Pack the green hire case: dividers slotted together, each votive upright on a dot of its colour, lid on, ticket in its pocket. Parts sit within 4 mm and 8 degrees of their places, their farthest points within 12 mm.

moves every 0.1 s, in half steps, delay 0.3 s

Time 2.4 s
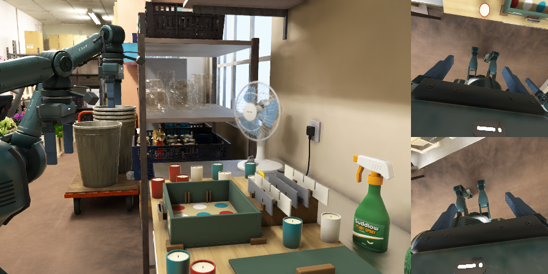C510 R414550452500600500508500400110e380514387 L427526528500600500509500400110e365499558

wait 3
R500502500e501494497 L500502500e498492505
Re502490495 Le496484506
Re504486494 Le495480509
Re504484494 Le495480509
Re504482494 Le496476511
Re504480494 Le494472511
Re504476494 Le494470511
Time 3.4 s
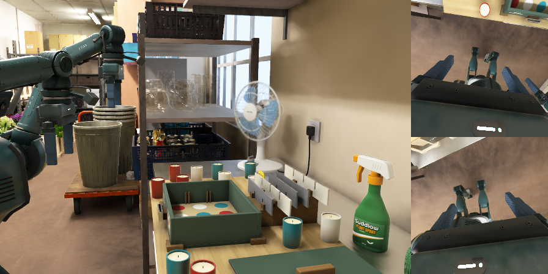C510 R414550452500600500508500400110e381513386 L427526528500600500509500400110e364497559

Re505474491 Le494466511
Re507472492 Le497464512
Re507470492 Le497462512
Re507470492 Le499462512
Re507470492 Le499462512
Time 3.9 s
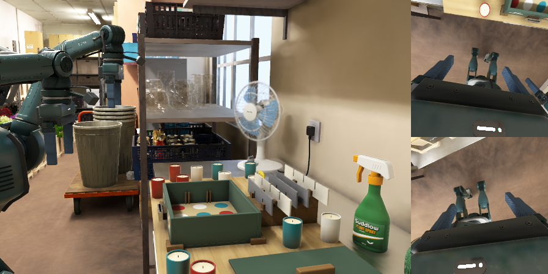C510 R414550452500600500508500400110e382507385 L427526528500600500509500400110e363489562

Re508470494 Le501462511
Re508470494 Le502462510
Re508468494 L503500501e502462510
Re509468496 Le503460507
R499500498e509468496 Le503460507
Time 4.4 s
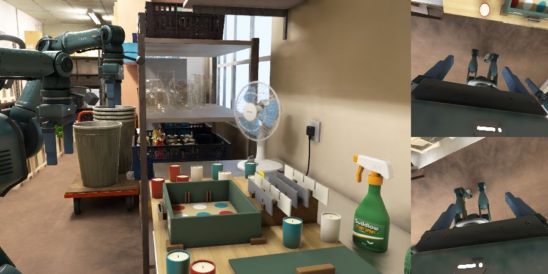C510 R414550452500600500508500400110e384499383 L427526528500600500509500400110e362479565

Re510468498 Le503460507
Re510468498 Le505462506
Re511468499 Le505462506
Re511468499 Le507462506
Re512468501 Le507462506
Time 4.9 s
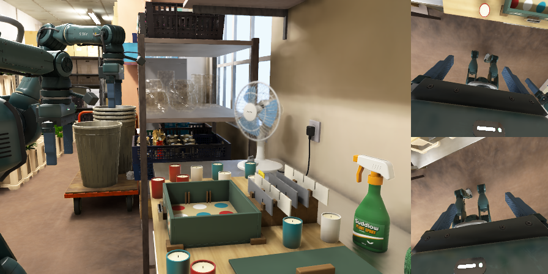C510 R414550452500600500508500400110e387489382 L427526528500600500509500400110e364467568

Re512468501 Le508462503
Re512468503 Le508462503
R498498501e512468503 Le510462502
Re510474502 Le507468501
Re508480503 L500498500e506476499
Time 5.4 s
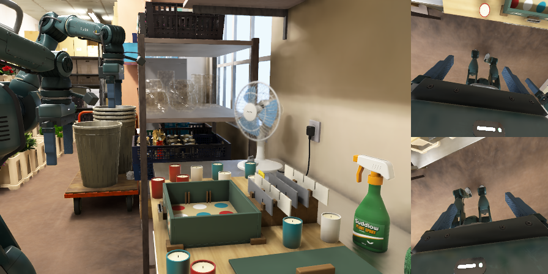C510 R414550452501600500508500400110e390480382 L427526528500600500508500400110e366457569

Re505484502 Le504482500
Re505488502 Le504486500
hold
R500498500e503494501 Le503492501
Re502494499
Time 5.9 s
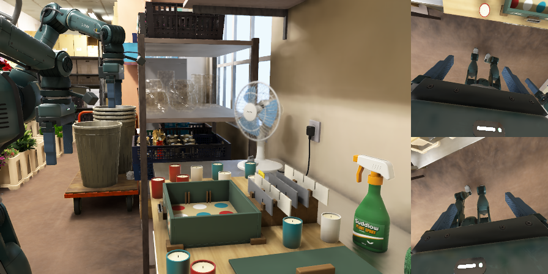C510 R414550452501600500508500400110e392475382 L427526528500600500508500400110e367451569

hold
hold
hold
hold
B503499505
B511496517
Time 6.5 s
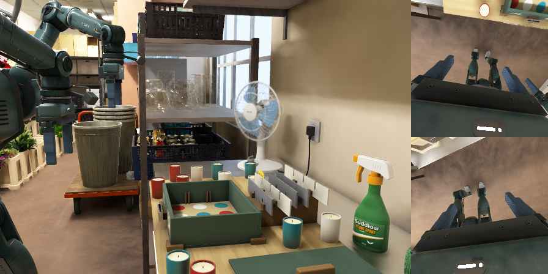C510 R414550452501600500508500400110e393474383 L427526528500600500508500400110e368450569

B521492531
B530489544
B537488556
B543486565
B547485572
B550484576
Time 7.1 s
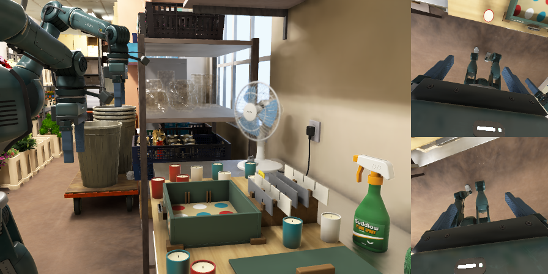C510 R426550457501600500518500402110e417474388 L432526535500600500518500402110e369450570

B551484577
L501500502 B550484575
B546485570
B541487563
B535489553
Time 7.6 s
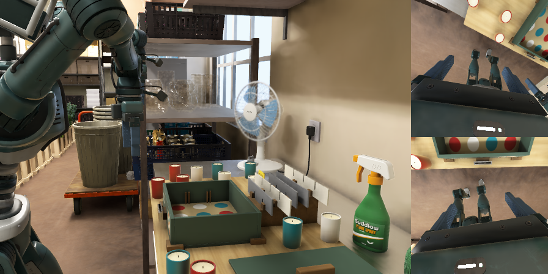C510 R454550477501600500541500409110e458474405 L441526553500600500541500409110e371450572

B527491541
B518494528
B509497514
hold
hold
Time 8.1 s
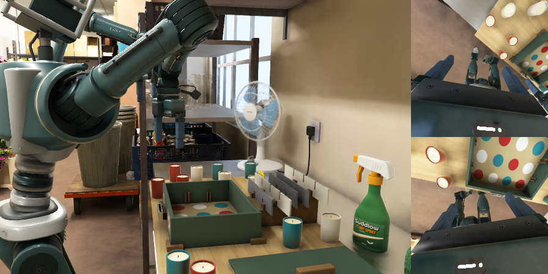C510 R474550500500600500560500420110e493474430 L445526572500600500560500420110e373450575

hold
hold
hold
hold
hold
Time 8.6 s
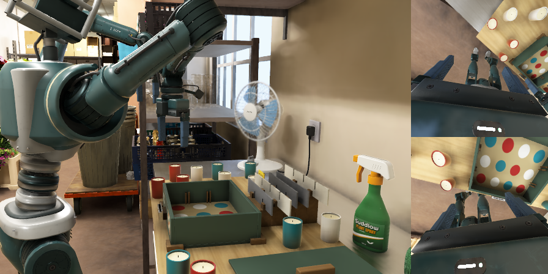C510 R476550502501600500562500421110e497474433 L445526574500600500562500421110e373450575

R506496499500504500460
R517494499500510500460
R530496497500518500460
R541500499500526500460
R552506498500532500460e512526483
R558508498500536500460e518536481
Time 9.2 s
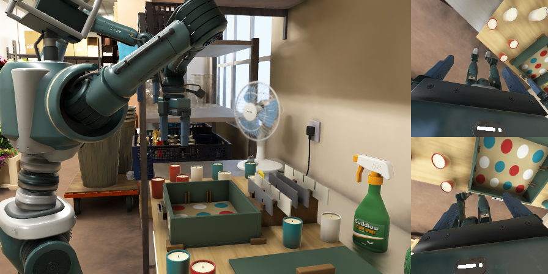C510 R477549502501600500559500419098e497474432 L445526574500600500562500422110e373450575

R562510496500538500460e519542480
R564510495500538500460e515534484
R564512495500538500466
R563510498500538500500e509524491
R563510498500538500500e510530493
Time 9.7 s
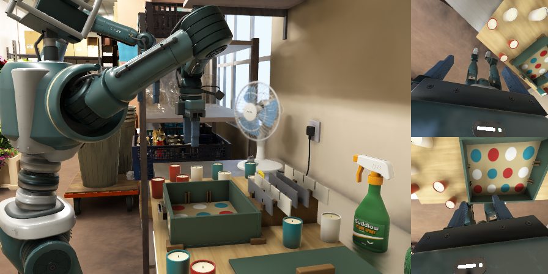C510 R491551501500600500533500406053e500481428 L445526574500600500562500422110e373450575

R565510497499538498500
R565510497501538497500
R563510498501538497500
R563510498500538500500e510520502
R563510498500538500500e511524504
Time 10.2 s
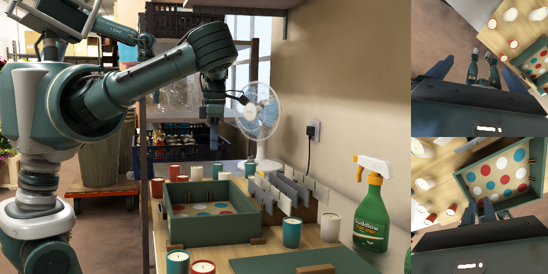C510 R510554499500600500495500400019e502489425 L445526574500600500562500422110e373450575

R564512495500538500500
R562510496500538500500
R563510498500538500500
R563510498499538498500
R565512497499538498500
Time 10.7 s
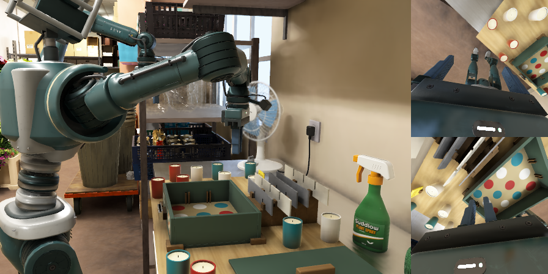C510 R526557498500600500461500408019e505493427 L445526574500600500562500422110e373450575

R565510497502540499500
R565510497502540499500
R565510497499538498500
R563510498499538498500
R563510498500538500500
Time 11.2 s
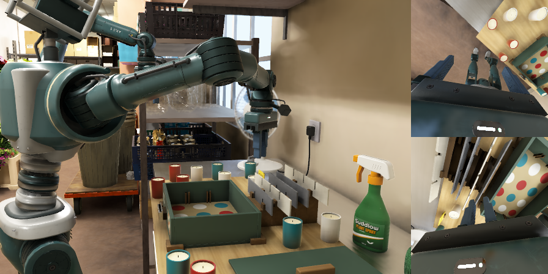C510 R541559497500600500434500425019e506495431 L445526574500600500562500422110e373450575

R565510497502538499500
R564510495502538499500
R560510497500536500500
R556512497499534498500
R546512499499528498500
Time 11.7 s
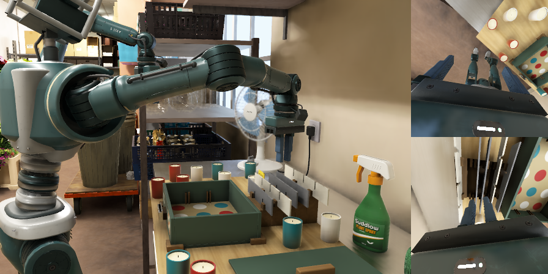C510 R560562495500600500410500456019e509499442 L445526574500600500562500422110e373450575

R536512497499520498500
R522516499500512500500
R508520498
R503514501
hold
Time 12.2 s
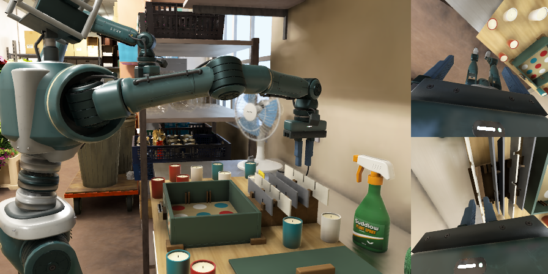C510 R572565494500600500402500480019e510504452 L445526574500600500562500422110e373450575

R500500500
hold
hold
hold
R497508497
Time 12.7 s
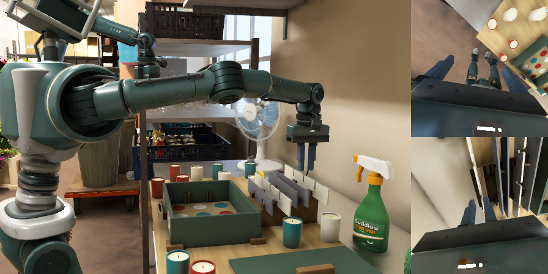C510 R572568494500600500402500481019e510505452 L445526574500600500562500422110e373450575

R495518494
R496528491
R498534495497502499500
R498532496
R498526501500500500500
R500514500
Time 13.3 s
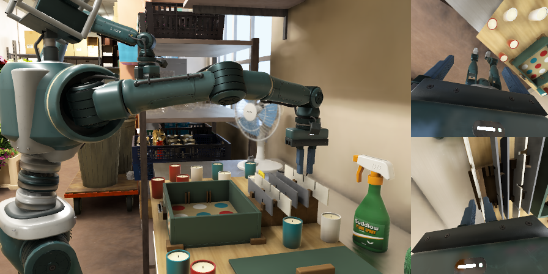C510 R571572493500600500402500481019e511507450 L445526574500600500562500422110e373450575

hold
hold
R500500500500500500481
hold
hold
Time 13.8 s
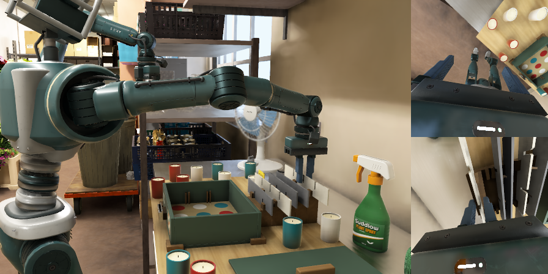C510 R571577493500600499402500482019e511508450 L445526574500600500562500422110e373450575

hold
R500498500
R500486500
R500472500
R496452500
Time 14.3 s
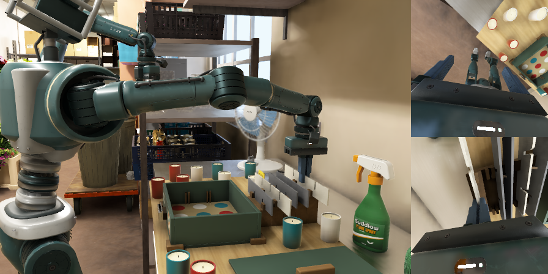C510 R571577493500600499402500482003e511508450 L445526574500600500562500422110e373450575

R486440498
R454452490
R422474483
R402496479503500501500
R396506479
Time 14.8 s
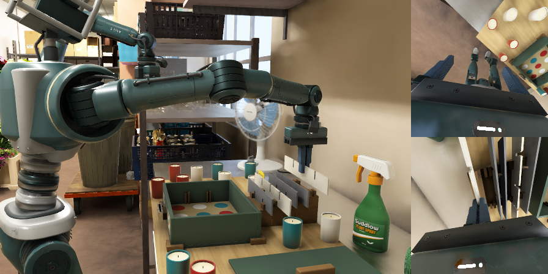C510 R570568493500600499402500482003e510504448 L445526574500600500562500422110e373450575

R393512478e484514417
R393512478502500504500e481516425
R395514478e480518432
R394512480e480514441
R396512479501500502500e480512452
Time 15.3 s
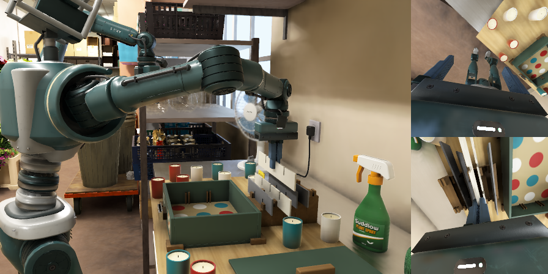C510 R543566488501600501402501482003e505501421 L445525574500600500562500422110e373450575

R403512481
R417512483501500502500
R434512486
R456514491501500502500
R474514496
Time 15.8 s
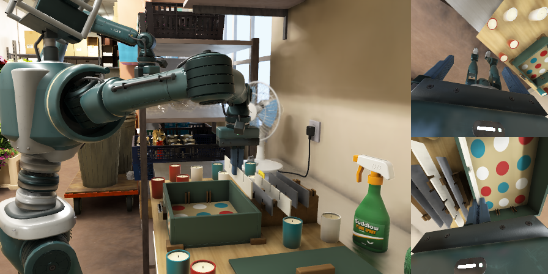C510 R519569483501600502402501482003e500503410 L445526574500600500562500422110e373450575

R488516499
R497516499
R502516499
R502514499
R500508500
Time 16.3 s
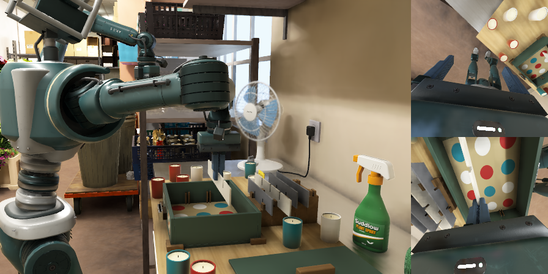C510 R509573482500600503402500482003e499506407 L445526574500600500562500422110e373450575

hold
hold
hold
hold
R500502500
R500504500
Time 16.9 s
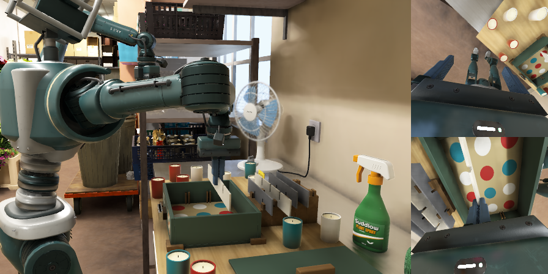C510 R509575482500600503402500482003e499507407 L445526574500600500562500422110e373450575

R500508500
R502508499
R501510497e500512496
R500510496
R499510498
R500510500
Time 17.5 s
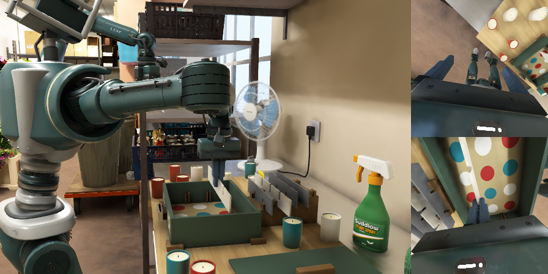C510 R509576482500600503402500482003e499507407 L445526574500600500562500422110e373450575

R500510500
R500510500497500499500
R500510500495500498500
R501510502
R501510502497500499500
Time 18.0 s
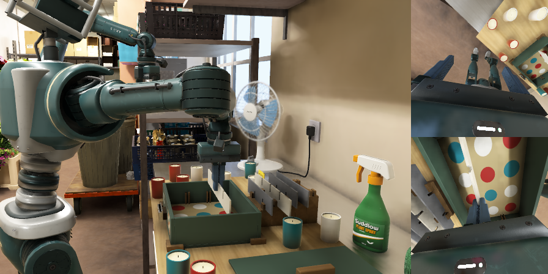C510 R509579481500600502402500482003e500509407 L445526574500600500562500422110e373450575

R500510500
R498510501
R498512501
R500512500
R500512500
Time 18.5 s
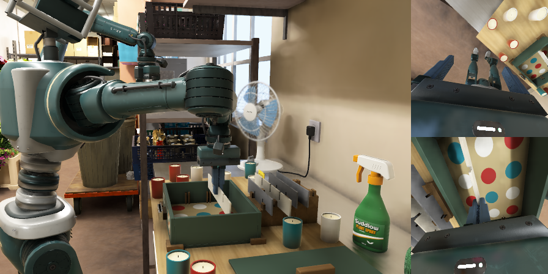C510 R509582481501600499402501482003e501509409 L445526574500600500562500422110e373450575

R500512500
R500512500
R500510500
R500510500
R500510500
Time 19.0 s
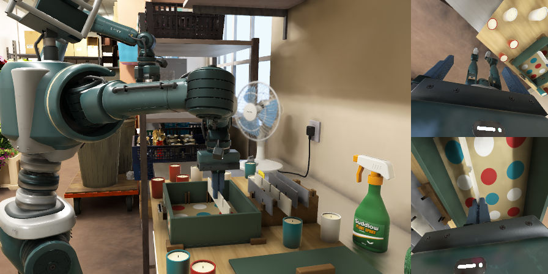C510 R509585481501600499402501481003e501510410 L445526574500600500562500422110e373450575

R500510500
R500510500
R500512500
R500512500
R500512500
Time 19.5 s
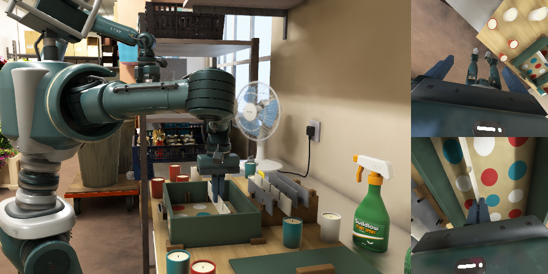C510 R509588481501600499402501481003e502510410 L445526574500600500562500422110e373450575

R500510500
R500510500
R500510500
R500510500e501512502
R500510500
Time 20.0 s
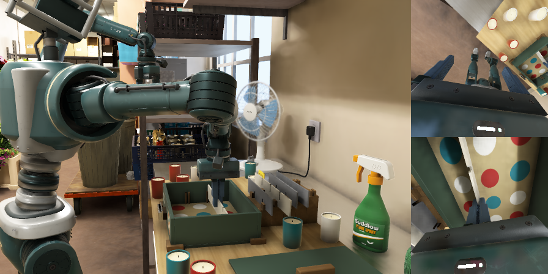C510 R509591481501600500402501481003e502511411 L445526574500600500562500422110e373450575

R500512500
R500512500
R500512500
R500508500
R500500500
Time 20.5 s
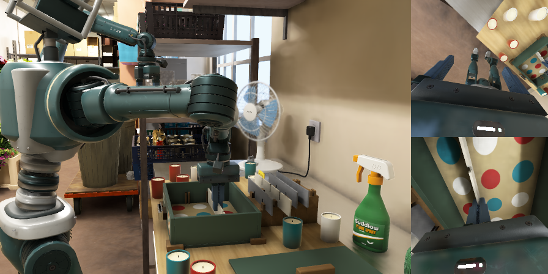C510 R509594481501600500402501481003e502513411 L445526574500600500562500422110e373450575

hold
hold
hold
hold
hold
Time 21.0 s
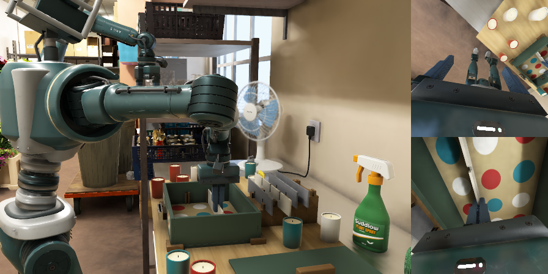C510 R509594481501600499402501481003e502513412 L445526574500600500562500422110e373450575

R500500500500500500516
hold
hold
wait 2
R500490500
R500476500
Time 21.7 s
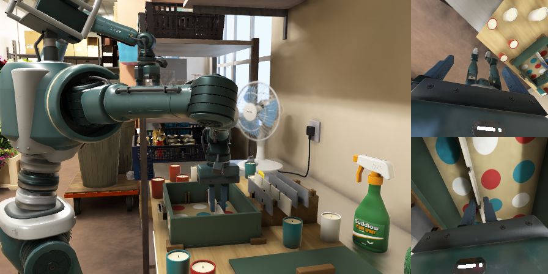C510 R509594481501600499402501481019e502513412 L445526574500600500562500422110e373450575

R505456502
R514440502
R539438509
R570446514
R592456519
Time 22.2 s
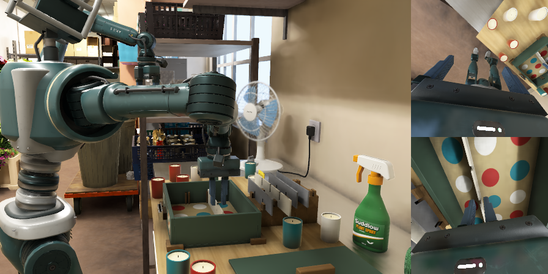C510 R510586482501600500402501481019e501512410 L445526574500600500562500422110e373450575

R602464521e516478541
R600470520
R594472518
R578478517
R563486513
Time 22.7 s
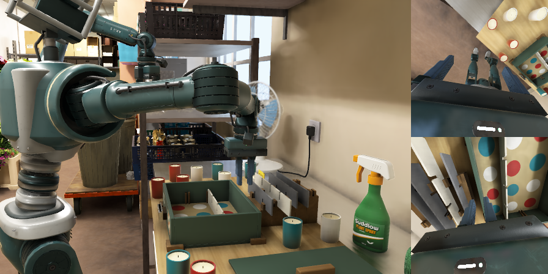C510 R530575485500600499402500482019e504508415 L445526574500600500562500422110e373450575

R538502507
R517516503
R504516500
hold
hold
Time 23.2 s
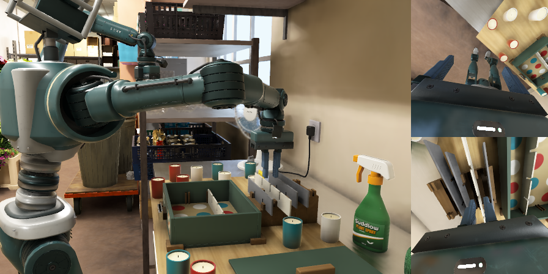C510 R546572488500600499402500481019e507506425 L445526574500600500562500422110e373450575

hold
hold
R500510500
R500520500
R500530500
R500534500
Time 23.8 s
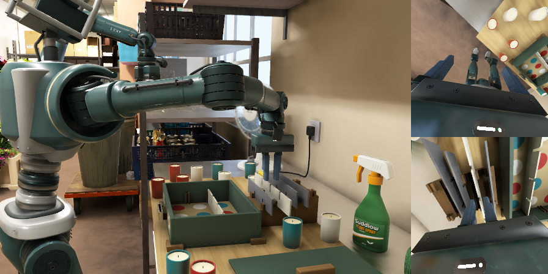C510 R547574488501600499402500481019e507507425 L445526574500600500562500422110e373450575

R500532500
R502524499
R500512500
R500504500
hold
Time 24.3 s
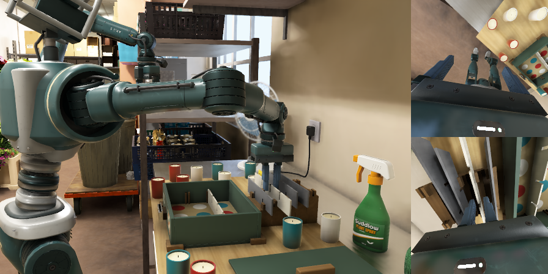C510 R547582488500600499402500481019e508510426 L445526574500600500562500422110e373450575

R500500500500500500481
hold
hold
hold
R500498500
R500486500
